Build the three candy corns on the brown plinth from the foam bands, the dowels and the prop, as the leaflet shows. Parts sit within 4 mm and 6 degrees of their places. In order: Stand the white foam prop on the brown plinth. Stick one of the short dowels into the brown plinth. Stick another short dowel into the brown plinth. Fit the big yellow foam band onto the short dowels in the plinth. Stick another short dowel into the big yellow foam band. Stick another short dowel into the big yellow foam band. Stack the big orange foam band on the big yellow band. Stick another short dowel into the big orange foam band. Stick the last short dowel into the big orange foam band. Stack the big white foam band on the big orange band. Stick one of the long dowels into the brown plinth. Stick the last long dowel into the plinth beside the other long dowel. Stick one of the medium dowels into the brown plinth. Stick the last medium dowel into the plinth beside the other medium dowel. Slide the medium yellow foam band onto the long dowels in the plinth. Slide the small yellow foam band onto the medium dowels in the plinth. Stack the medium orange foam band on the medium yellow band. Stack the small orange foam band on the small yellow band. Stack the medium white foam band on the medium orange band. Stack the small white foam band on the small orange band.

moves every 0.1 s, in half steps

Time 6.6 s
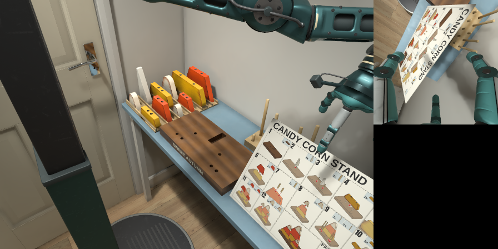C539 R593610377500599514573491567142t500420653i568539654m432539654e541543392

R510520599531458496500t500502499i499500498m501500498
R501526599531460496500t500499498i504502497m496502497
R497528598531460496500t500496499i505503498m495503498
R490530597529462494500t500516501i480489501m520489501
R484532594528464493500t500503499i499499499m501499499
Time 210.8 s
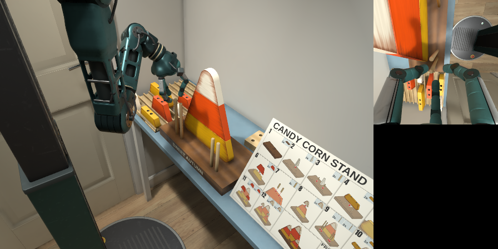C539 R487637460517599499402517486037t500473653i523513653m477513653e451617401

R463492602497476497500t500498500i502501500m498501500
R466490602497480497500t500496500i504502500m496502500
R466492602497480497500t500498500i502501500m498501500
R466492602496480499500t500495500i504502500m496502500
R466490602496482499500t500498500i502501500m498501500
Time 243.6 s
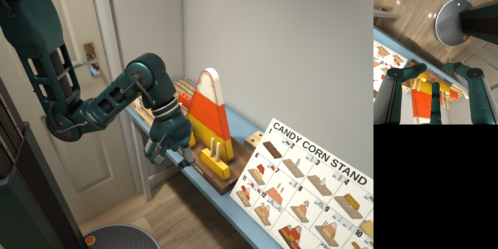C539 R489629369495598518428484568045t500469652i527516652m473516652e426608384

B464502441
B469502450
B476501460
R503500503 B484501474
B493501489
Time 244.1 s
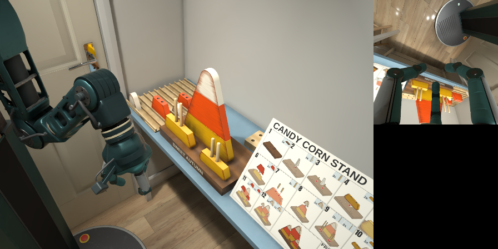C539 R470629353499598518441485579045t500469652i527516652m473516652e412608378

R505502503 B497500502
B495500515
B489500527
B483500539
B479500550
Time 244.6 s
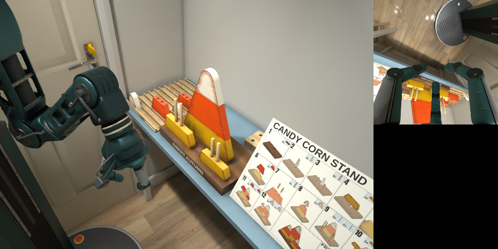C539 R469629358497598518437484576045t500469652i527516652m473516652e407608380

R493498502 B475499560
B472499568
B470498573
R503500499 B469498577
B467498579
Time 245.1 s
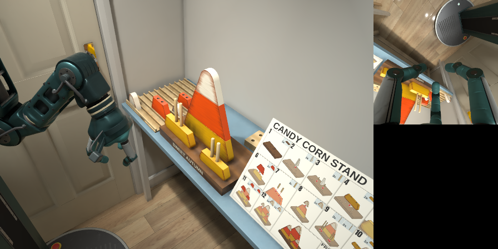C539 R454629377493598517419484557045t500469652i527516652m473516652e390608381

B467498578
B468498577
B470498574
B473498567
B476498558
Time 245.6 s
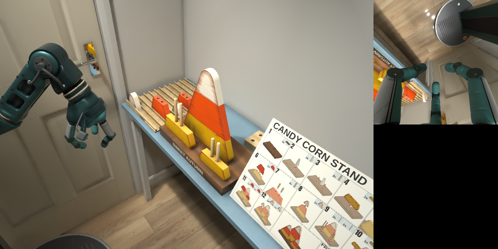C539 R435629391489598514407485533045t500469652i527516652m473516652e373608378

B479498549
R502500499 B484499538
B489499525
B494499512
B501499503
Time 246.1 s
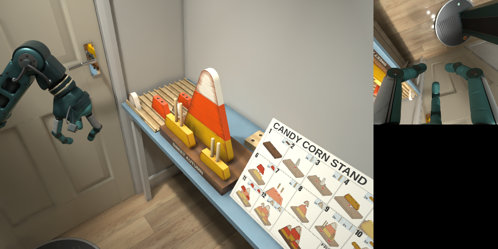C539 R425629396487598513403485520045t500469652i527516652m473516652e365608375

B511499499
B522499499
R505502504 B533499500
B543499502
B551500503
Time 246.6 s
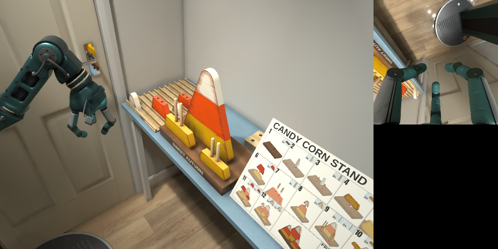C539 R436629404487598513403485521045t500469652i527516652m473516652e375608384

B557500503
B562500501
B565500500
B565500501
B564500501
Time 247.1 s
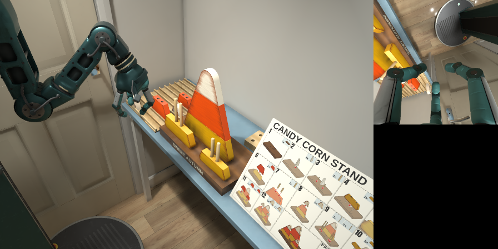C539 R461629428487598513403484521045t500469652i527516652m473516652e400608407

B560500500
B554500500
B547500500
B537500500
B527500500
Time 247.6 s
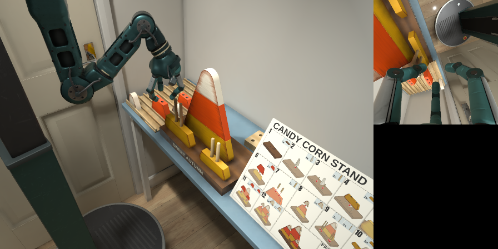C539 R482629448487598512403484521045t500469652i527516652m473516652e421608427

B516500500
hold
hold
hold
hold
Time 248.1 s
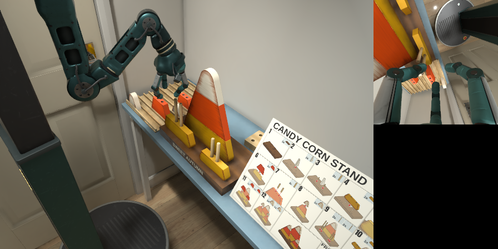C539 R484629450487598513403485520045t500469652i527516652m473516652e423608429

hold
hold
hold
hold
hold
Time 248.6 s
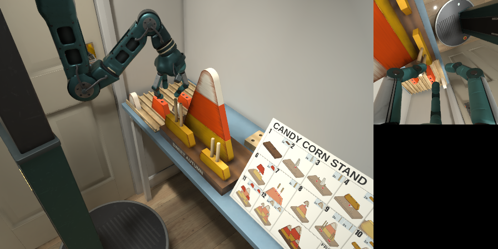C539 R484629450487598513403484521045t500469652i527516652m473516652e423608429

R494506519499500498500t500499500
R491516543497502495500i501501500m499501500
R489528567494504492500t500499500
R485538579493504490500t500498500i502501500
R483544586491504487500t500499500
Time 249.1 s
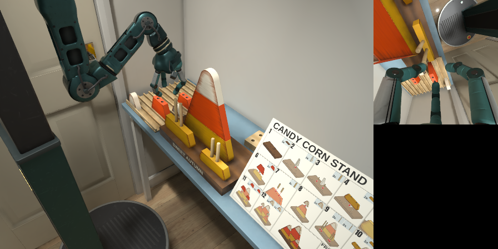C539 R482634463492599509403491523048t500468652i528516652m472516652e422607428

R481548587488506484500t500498500m499501500
R482548584486508480500t500499500
R484550580483510480500t500499500i501501500m498501500
R484548570480512480500
R484544560479512478500
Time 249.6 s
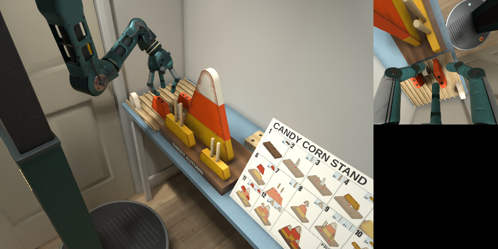C539 R478647483508599495405510530051t500466653i529517652m470517652e427607436

R480550561481510477500
R476556566485508479500
R477558568490508485500
R480556566494506492500
R486544549497502495500
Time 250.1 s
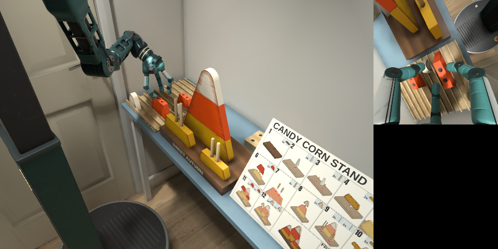C539 R472662502526594478412533535052t500466653i530517652m470517652e429603457

R491530529
R494516512
hold
R500500500
hold
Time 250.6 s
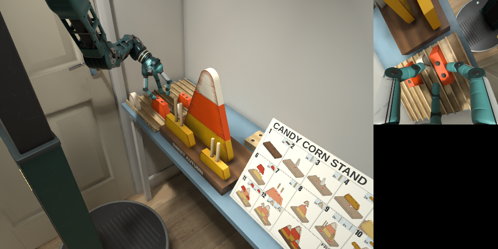C539 R471666506527594477413534535052t500466653i530517652m470517652e429601462

hold
hold
hold
R502516499
R502532499
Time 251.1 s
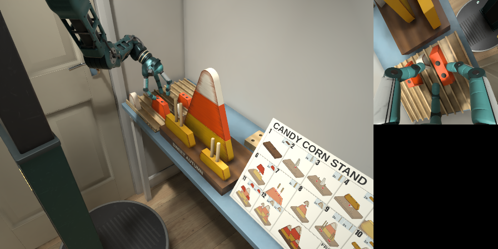C539 R471667506527594477412534535052t500466653i530517652m470517652e430601463

R500540500
R500540500502500499500
R500532500
R499522498t500502500i498499500m502499500
R497512500t500503499i497498499m503498499
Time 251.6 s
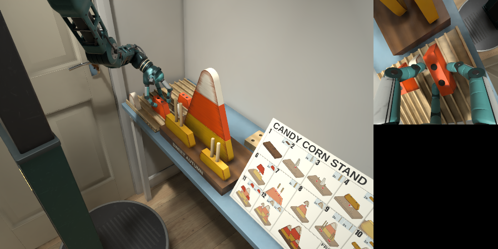C539 R471677506527594478413534535052t500466653i530517652m470517652e430599467

R497504500t500507498i492495498m509495498
R497500500t500501500i499499500m501499500
Rt500504499i495497499m505497499
Rt500499501i501501501m499500501
Rt500505501i496498501m505497501
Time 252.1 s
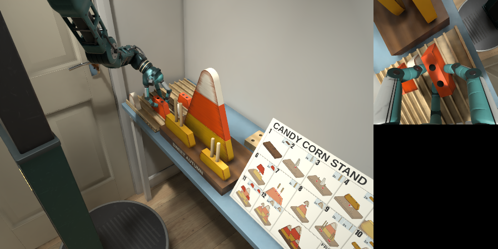C539 R471678506527594478413534535040t500471652i524514651m476514652e430599467

Rt500507501i495497501m505497501
Rt500504499i494497498m506497498
Rt500508496i488493494m511493494
R502498499t500510495i484491492m515491492
R500486500
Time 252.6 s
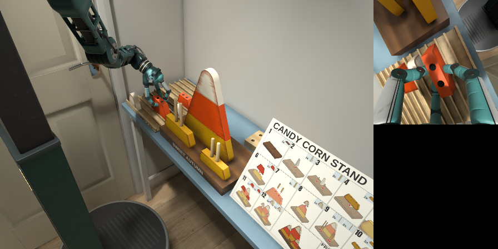C539 R471677506527594478413534535029t500479650i522513652m481511650e430599467

R500474500t500508497i483490492
R500472500
R502476499i483490493
R500486500
R499496498i482490492m512494495
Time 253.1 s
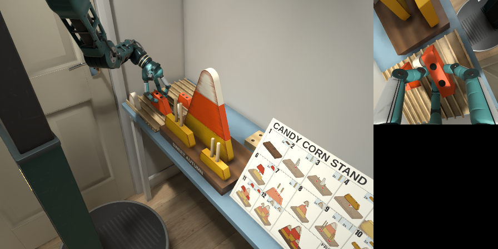C539 R471671506527594478413534535027t500480650i523513652m483510650e429600463

Ri481490491m511495495
Rt500505498m511495495
R500496500i482490491m511496495
R504480499m511496495
R511460495500502500500m511496495
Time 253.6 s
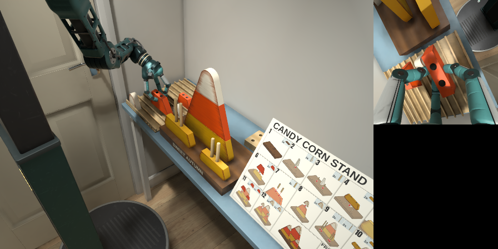C539 R471668505527594478413534535027t500480650i523513652m483510650e429601462

R520440486m511496495
R530426476499502498500m511497495
R536420467m511497495
R537420462499502498500m511497495
R531420458499502496500i482490491m511497495
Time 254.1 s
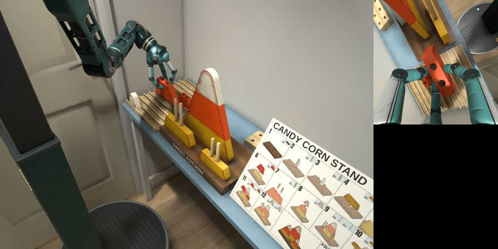C539 R480648497528593478414534537027t500480650i523513652m483510650e430604454

R525418455497500495500m511498496
R520420452495498496500i481490491m512498496
R517422448494498499500m512498496
R520430439494498502500m512498495
R524440434493498505500m512498495
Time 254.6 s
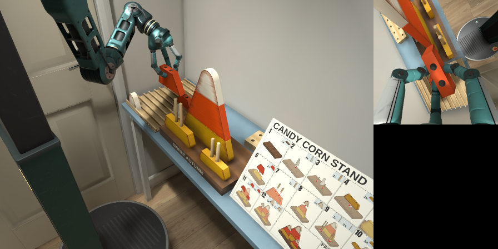C539 R485628484529592475413536534027t500480650i523513652m483510650e431605447

R533462432493500507500m512499495
R541484437494504509500m512499495
R538502453497504510500t501504498m512499495
R527512473499502506500i481490490m512499495
R513510488t501504499m512499496
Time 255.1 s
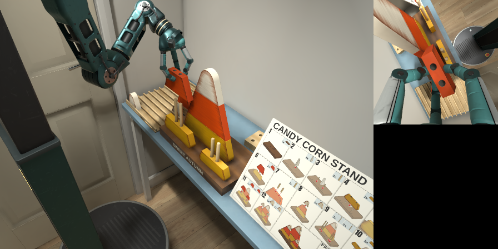C539 R494625470521594472411530535027t500480650i523513652m483510650e433606443

Rt500507497i483490492m511494494
hold
hold
hold
Rt500506498m510494495
hold
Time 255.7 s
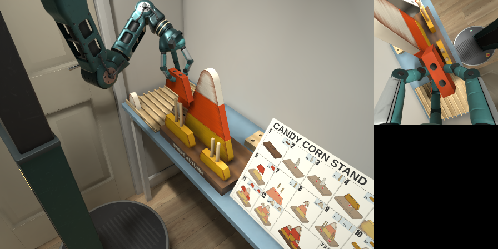C539 R494625469522593472411531535026t500481650i523513652m484509650e433606443

hold
R499502481498502501500
R498504460498504501500t500506497
R499506454500504503500
R498504460500504503500
